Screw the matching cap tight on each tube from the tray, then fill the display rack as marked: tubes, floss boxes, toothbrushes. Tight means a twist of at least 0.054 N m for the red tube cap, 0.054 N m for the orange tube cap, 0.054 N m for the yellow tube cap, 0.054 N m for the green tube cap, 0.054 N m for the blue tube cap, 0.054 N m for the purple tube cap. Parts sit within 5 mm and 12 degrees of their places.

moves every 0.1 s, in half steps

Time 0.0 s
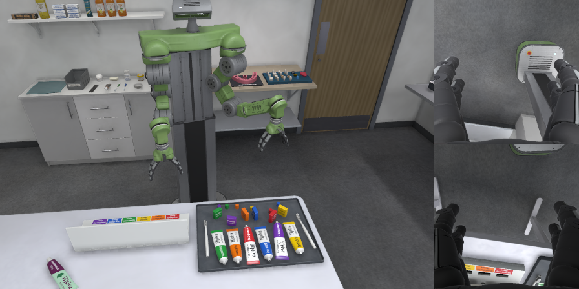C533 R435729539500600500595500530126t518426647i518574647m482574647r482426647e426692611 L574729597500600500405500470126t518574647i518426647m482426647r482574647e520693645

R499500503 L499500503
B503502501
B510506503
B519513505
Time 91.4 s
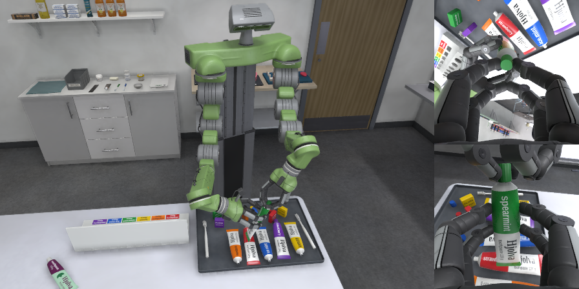C533 R538713453588546511516492402031t518475647i518523646m482525646r482474647e489691523 L544697453454588486566523428012t519513646i518486646m482496643r482507643e578668534

L491494518446604483500
L495498521446604483500
L496498522448602482500
L499500521452596482500
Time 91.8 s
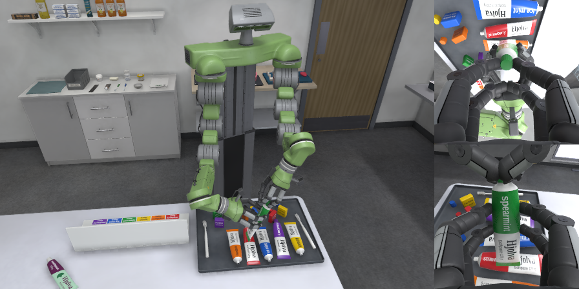C533 R538713453588546511516492402031t518476647i518523646m482525646r482474647e489691523 L543697456456589486497483401012t519513646i518486646m482496643r482507643e576672535

L503502519456586484500
L506502515461572486500
L506500512469562489500
L506500512475552490500
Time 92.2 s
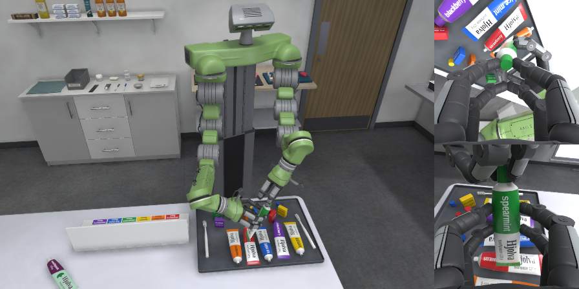C533 R538713453588546511516492402031t518476647i518523646m482525646r482474647e489691523 L543697459457589486448462423012t519513646i518486646m482496643r482507643e576676537

L507500510478544491500
R500498504500498500500 L506502508480538492500
L505500506484532495500
L505500506487528496500
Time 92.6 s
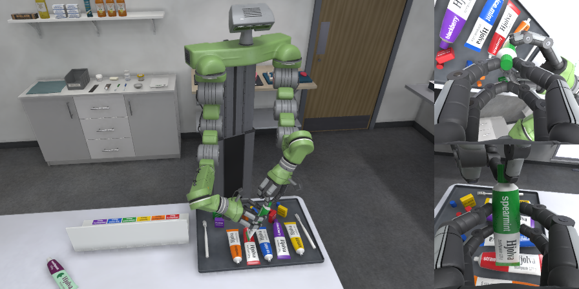C533 R538713453588546511516492402031t518476647i518523646m482525646r482474647e489691523 L544698460457589485429456446012t520513646i518486646m482496643r482507643e577678538

L505498506489522497500
L503498505492512497500
L502498504
hold
hold
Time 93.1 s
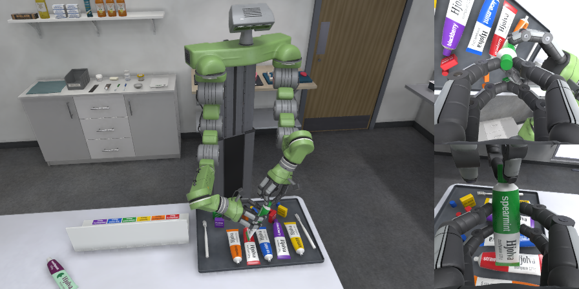C533 R538713453588546511516492402031t518476647i518523646m482525646r482474647e489691523 L544698460457589484424455453012t520513646i518486646m482496643r482507643e577679538

Rt500512496i500486496m500482494r500520493 L502496504t499491496i501514495m500508496r500492496
Lt500499500i500501500m500501500r500499500
Lt500501500i500499500m500499500r500501500
Lt500502500i500499500m500498500r500501500
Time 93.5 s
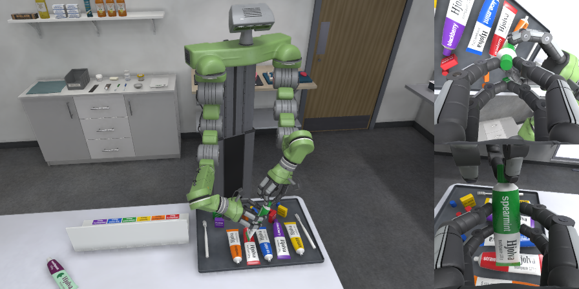C533 R538713453588546511516492402031t518476647i518523646m482526646r482474647e489691523 L545698460457589484424455453015t521515646i518484647m482494643r482508644e577679538

L502496504t500502499i500499499r500502499
Lt500502500i500498500m500498500r500502500
Lt499505500i500495499m500491501r500508501
Li500495500m500488503r500509503
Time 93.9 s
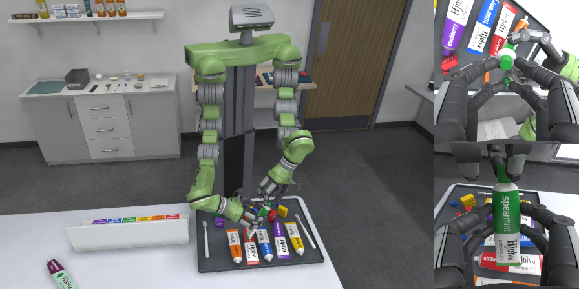C533 R538713453588546511517492402031t518476646i518523646m482526646r482474646e489691523 L545698460457589484424455453022t520519646i518481646m482489644r482512644e577679538

L507488505t498503500i500497500m500489503r500509503
L519466511i500499500m500493502r500506502
L523460519507486501500m500496501
R502498504 L519478528522456504500
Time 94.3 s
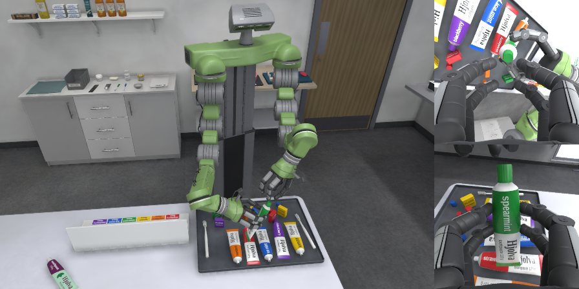C533 R538713453588546511517492402031t518476646i518523646m482526646r482474646e489691523 L548692462458589484428457445026t519520646i518479646m482480646r482520646e578676538

R488502495 L510504537535428507500t500502500m500497500r500502500
R460510480499500503500 L501526542543412505500i500499500m500498500
R435516466490494512500e488492477 L494536541544406502500e488500538
R424518458473480530500e486500473 L492538538543402500500e486492539
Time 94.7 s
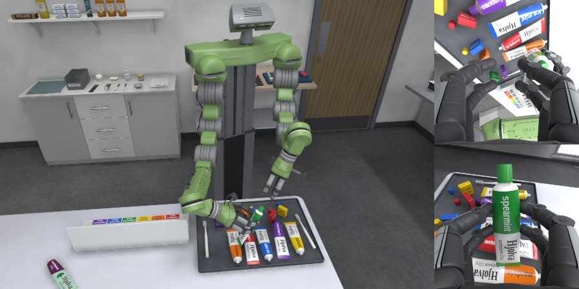C533 R529716448585552511521488403031t518476646i518523646m482526646r482474646e486690518 L548698470465593486481479404028t519522646i518478646m482478646r482521646e577678545

R429516462457464543500 L494534537540402500500
R440516475449452544500 L495532539538400499500
R447514489446444544500 L498530539537398497500
R452518502449440542500 L498530539534400496500
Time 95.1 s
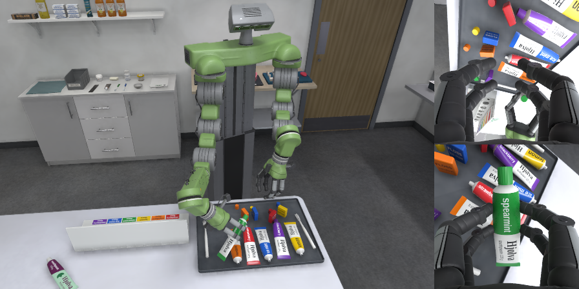C533 R515721442560579513560467427031t518477646i518523646m482526646r482474646e486686510 L547705477475596490552505415029t519522646i518478646m482478646r482521646e574677553

R453520513454436542500 L496530540529398494500
R456524520460430541500 L494530541526398493500
R459530525467428542500 L494532541523396493500
R463538533475428542500 L495532543522396491500e489498526
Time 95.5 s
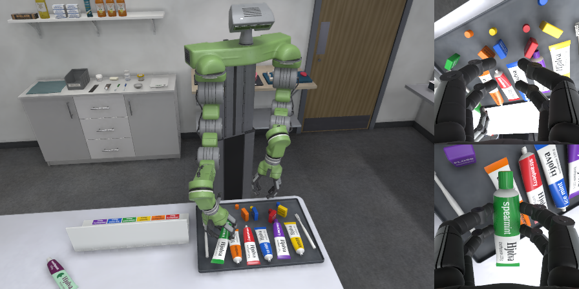C533 R504728446527596511594476475030t518477646i518523646m482526646r482474646e490688513 L547712486487599494597511477029t519522646i518478646m482478646r482521646e572676560

R468546534481434541500 L497536547520396490500
R478554532489450539500 L498540553514396488500
R488556524495470530500 L497546560511414487500
R496548513497486515500 L496550567508452489500
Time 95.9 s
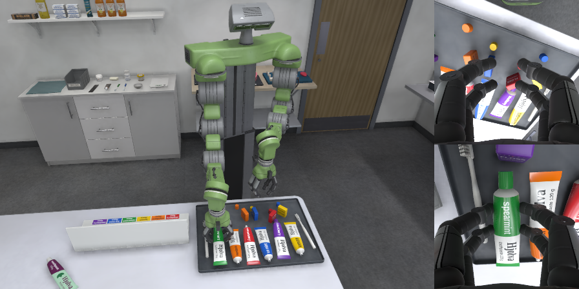C533 R499740451500600508600499508030t518477646i518523646m482526646r482474646e495697520 L546722497498600499590502543029t519522646i518478646m482478646r482521646e570677568

R500536504t500506498i500492498m500489497r500511497 L496544558504482494500
R501526502t500501500i500499500m500499500r500501500 L499524532501496497500
R501514502500502500500t500499500i500501500m500501500r500499500
Rt500498500i500501500m500501500r500499500
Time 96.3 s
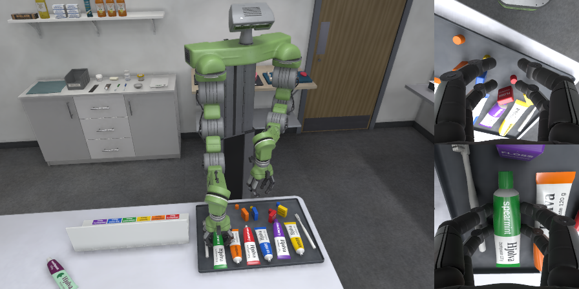C533 R499744451499600508600500508033t518476646i518525646m482528646r482473647e495701521 L546726503501600500589500546029t519522646i518478646m482478646r482521646e571680575

Rt500498500i500502500m500501500r500498500
Rt500497500i500502500m500502500r500497500
R502500504t500495500i500505500m500505500r500495500
Rm500504500r500497500
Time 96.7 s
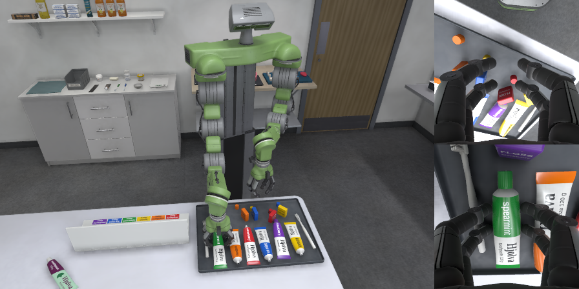C533 R499745451499600508600500508040t518471646i518528646m482531646r482469647e495701521 L546726503500600500589500546029t519522646i518478646m482478646r482521646e571680575

Rt500497500m500502500r500499500
hold
Rt500499500i500501500m500499500
R501490502
R501470502
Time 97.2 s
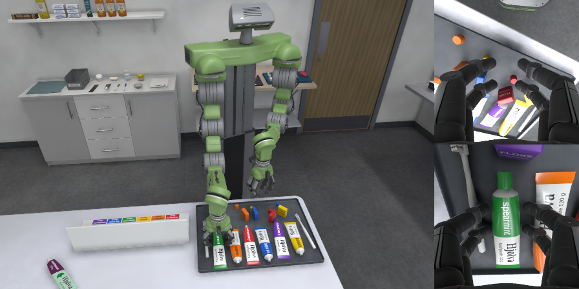C533 R499744451499600508600500508045t518469646i518530646m482531646r482469647e495701521 L546726503500600500589500546029t519522646i518478646m482478646r482521646e571680575

R499450503498512501500
R494446501497546504500
R490448498496580506500
R491450496496600505500
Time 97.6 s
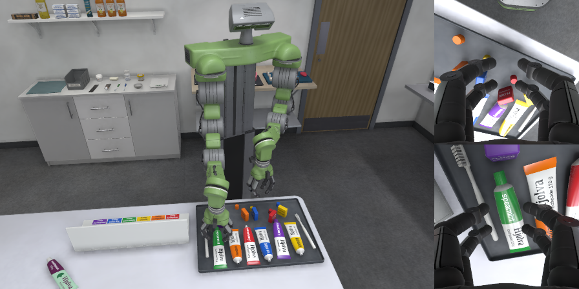C533 R497734450499600506597502476045t518469646i518531646m482531646r482469647e495694520 L546726503500600500589500546029t519522646i518478646m482478646r482521646e571680575

R495452494496610505500
R500458491495614503500
R508464489495614503500
R519472488495614503500
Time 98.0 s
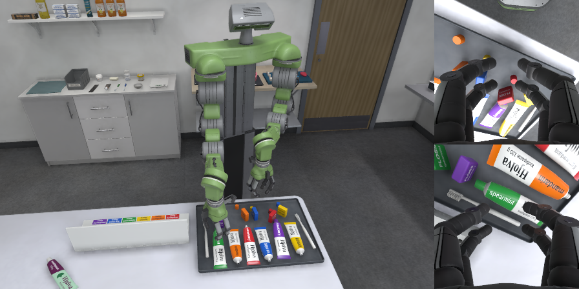C533 R497725448500600503548502412045t518469646i518531646m482531646r482469647e494685520 L546726503500600500589500546029t519522646i518478646m482478646r482521646e571680574

R527480486494614501500 L502498504
R532490488494614501500
R535500489495614498500
R537508488494614496500
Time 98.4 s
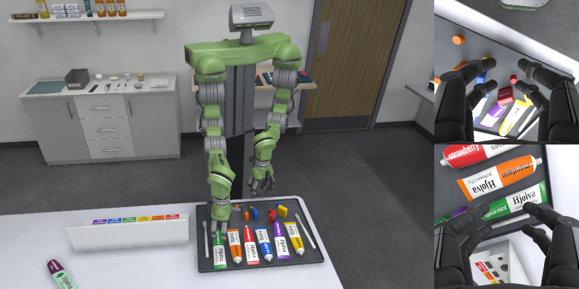C533 R503723445500600499466499406045t518469646i518531646m482531646r482469647e497679520 L546726503500600500589500546029t519522646i518478646m482478646r482521646e571680575

R537514490494614496500
R537520490495614496500
R540528491495608494500
R539538489493590495500
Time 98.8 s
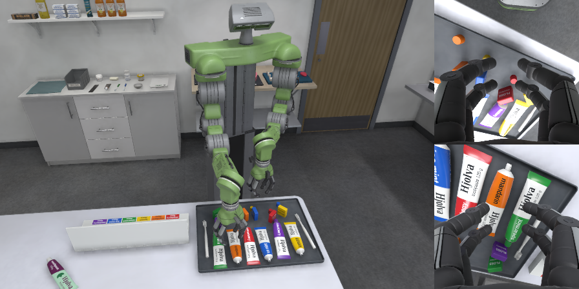C533 R512728441501600495407499462045t518469646i518531646m482531646r482469647e500676520 L546726503500600500589500546029t519522646i518478646m482478646r482521646e571680575

R534538492494564496500
R521522496496534497500
hold
hold
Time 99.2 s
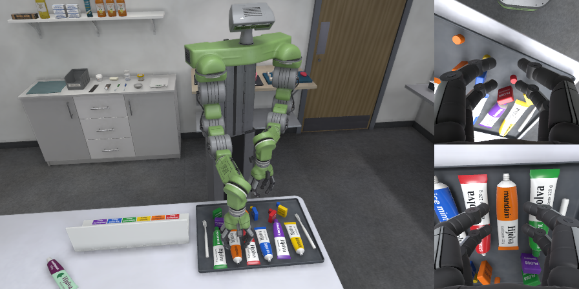C533 R516734440501600493400500492045t518469646i518531646m482531646r482469647e501678520 L546726503500600500589500546029t519522646i518478646m482478646r482521646e571680575

hold
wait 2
R499498503
hold
hold
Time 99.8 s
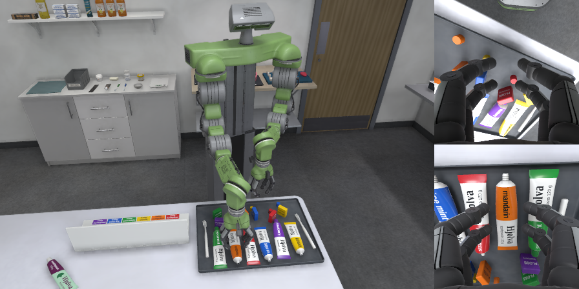C533 R516734440501600492400500491045t518469646i518531646m482531646r482469647e501678521 L546726503500600500589500546029t519522646i518478646m482478646r482521646e571680575

R499518503e500492500 Le499502498
R499538503498500501500
R499540503
R501530502
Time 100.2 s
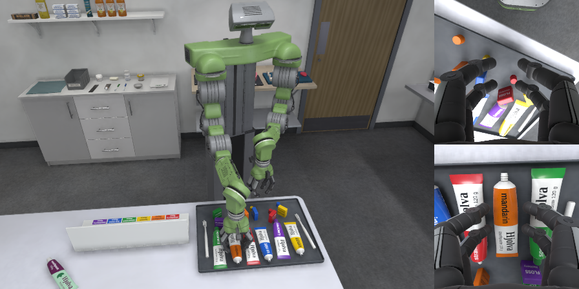C533 R516740440500600492400500491045t518469646i518531646m482531646r482469647e501678521 L546726503500600500589500546029t519522646i518478646m482478646r482521646e571680575

R501520502
R501514502
R497506504
R492498502
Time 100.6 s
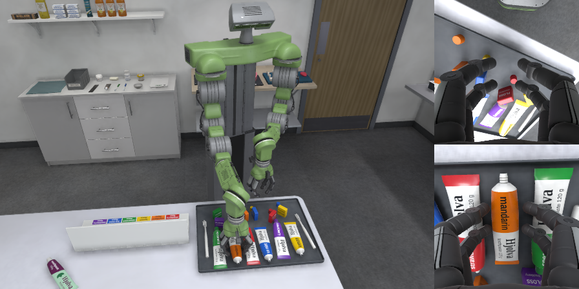C533 R515744440500600492400500491045t518469646i518531646m482531646r482469647e501680521 L546726503500600500589500546029t519522646i518478646m482478646r482521646e571680575

R492498502
R495498503
R502500504
R509500504
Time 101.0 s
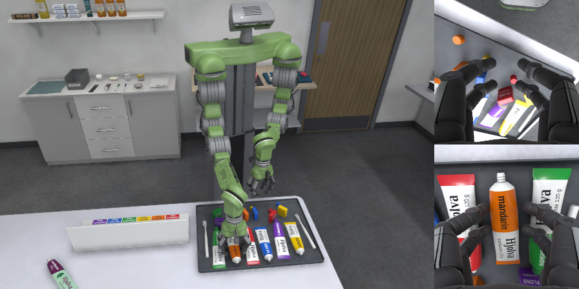C533 R514744440500600492400500491045t518469646i518531646m482531646r482469647e500680521 L546726503500600500589500546029t519522646i518478646m482478646r482521646e571680575

R510500502
R505502502t500502500i500498500m500498500r500503500
Rt500505500i500496500m500496500r500505500
R500502504m500496500r500505500
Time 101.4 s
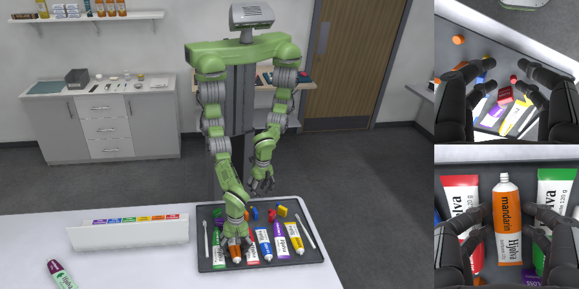C533 R515744440500600492400500491042t518471646i518529646m482530646r482471647e501680521 L546726503500600500589500546029t519522646i518478646m482478646r482521646e571680575

Rt500505500i500496500m500495500r500505500
Rt500504500i500496500m500501500r500501500
Ri500496500m500501500
Rm500494499r500506499
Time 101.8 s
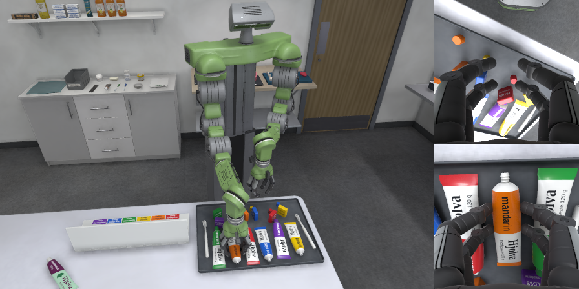C533 R515745440500600492400500491034t518475647i518525646m482528646r482474647e501680521 L546726503500600500589500546029t519522646i518478646m482478646r482521646e571680575

Rt500507497i500490497m500486496r500513496
Rt500512496i500483494m500479494r500519494
Ri500483494r500519494
Ri500484495
R501494502
R501476502
R502456504498498496500
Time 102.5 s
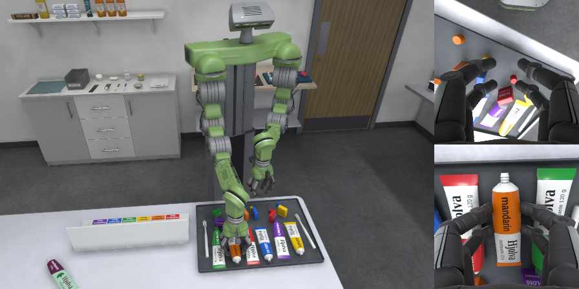C533 R515743440500600492400500491031t518477646i518524646m482527646r482475646e501679521 L546726503500600500589500546029t519522646i518478646m482478646r482521646e571680575

R505446506494482485500
R511444508488464472500 L499494503
R517446511482454464500 L489476501
R520448512475450461500 L478454496
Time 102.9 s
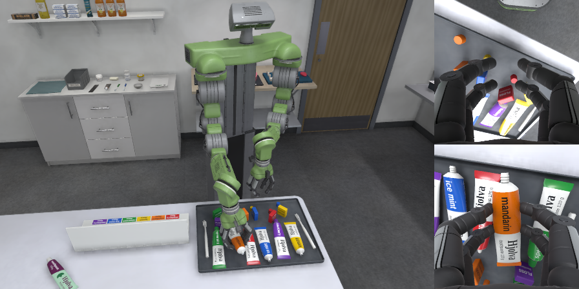C533 R518732441520597486406515469031t518477646i518524646m482527646r482475646e497679526 L545724503500600500589500546029t519522646i518478646m482478646r482521646e570679574

R521452510471448461500 L463432490
R521456510468450460500 L447428484
R521460510464452460500 L434464480
R521462510460454462500 L428514478
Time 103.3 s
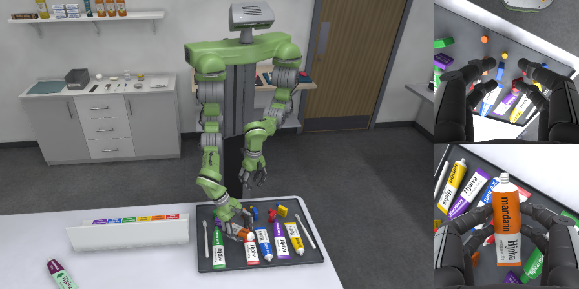C533 R523722442553582477431527433031t518477646i518524646m482527646r482475646e492682533 L534713499501600500589499546029t519522646i518478646m482478646r482521646e564669568

R522462511455458465500 L440560484
R524460512452462464500e487534518 L460586491e486526491
R527456513448464464500 L475588495
R530454514447468467500 L482574496
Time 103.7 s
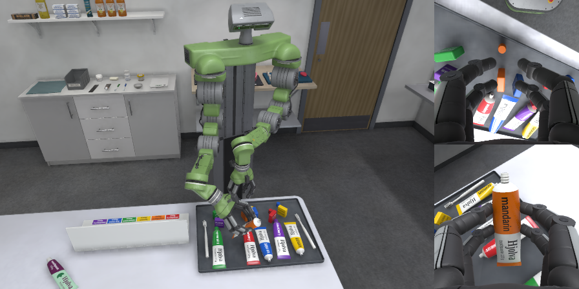C533 R529713444579555472460512409031t518477646i518524646m482527646r482475646e489689537 L524728496501600501589499546029t519522646i518478646m482478646r482521646e559673564

R529452512450474472500 L490542498
R526454511457480477500 L496518502
R518470509475488486500
R507490505492496493500 L502500504
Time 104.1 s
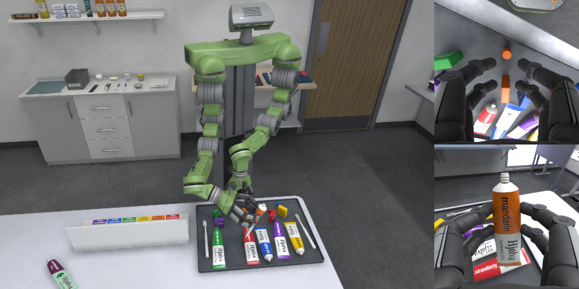C533 R534703445590533472474489404031t518477646i518524646m482527646r482475646e489692539 L522734496501600500589499546029t519522646i518478646m482478646r482521646e558676564

R502498504
hold
L502502504
L502522504
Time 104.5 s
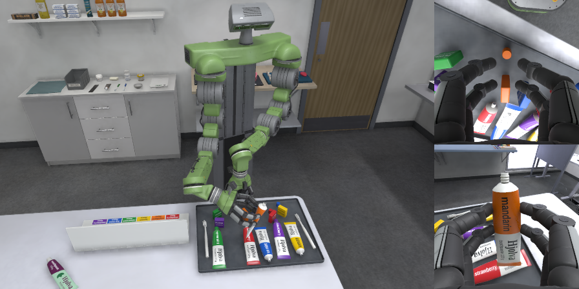C533 R534703445591532472474489404031t518477646i518524646m482527646r482475646e489692539 L522734496500600500589500546029t519522646i518478646m482478646r482521646e559676564

L504542503
L503544501
L501534502
L501522502
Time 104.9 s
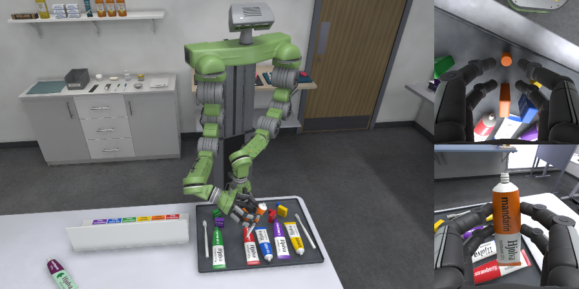C533 R534703445591532472474489404031t518477646i518524646m482527646r482475646e489692539 L522743495500600500589500546029t519522646i518478646m482478646r482521646e559680564

L502516504t500498500i500502500m500502500r500498500
L502508504t500493500i500508500m500504500r500496500
L500504504t500490500i500510500
Lt500496500i500504500m500504500r500496500
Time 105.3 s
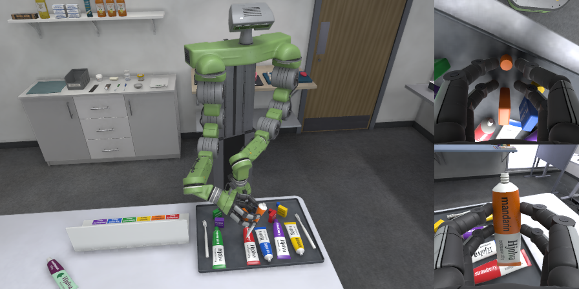C533 R534703445591532472474489404031t518477646i518524646m482527646r482475646e489692539 L522745496500600500589500546017t519516646i518483646m482481646r482519646e559681564

Lt500496500i500504500m500504500r500496500
Lt500501500i500499500m500504500r500496500
Lm500504500r500496500
Lt500496498i500508497m500505498r500495498
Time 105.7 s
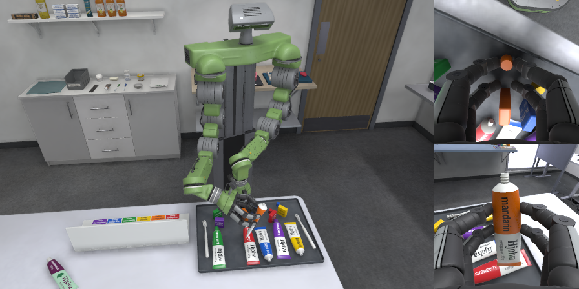C533 R534703445591532472474489404031t518477646i518524646m482527646r482475646e489692539 L522745496500600500589500546017t519516647i518483647m482485646r482514646e559681564

Lt500488495i500518493m500514494r500486494
Lt500481492i500526488m500522489r500478489
Lt500481492i500526488
L501494502
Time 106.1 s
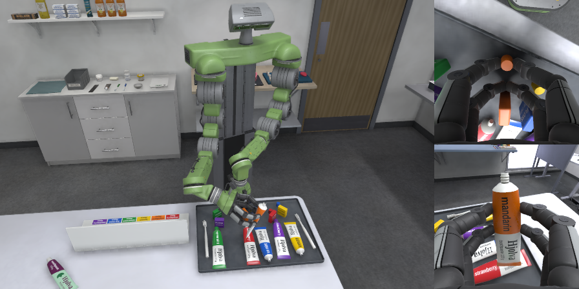C533 R534703445591532472474489404031t518477646i518524646m482527646r482475646e489692539 L522745496500600500589500546012t519514646i518486646m482494642r482505642e559681564

L501472502
L503444501500500504500i500526487
L505420497499500521500
L512408492500496538500
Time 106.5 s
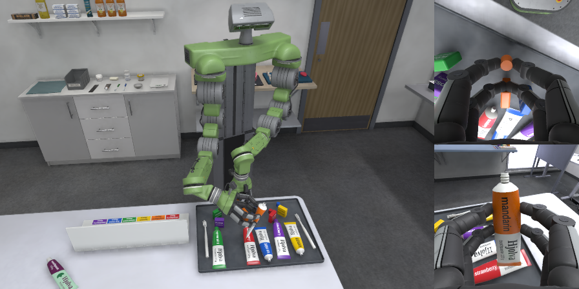C533 R534703445591532472474490404031t518477646i518524646m482527646r482475646e489692539 L522735495494600500589505546012t519513646i518486646m482494642r482505642e561677564

L526406471503482546500
L538412451509462545500
Re499498498 L549430439520430530500e534480453
L557450439531404513500e523474448
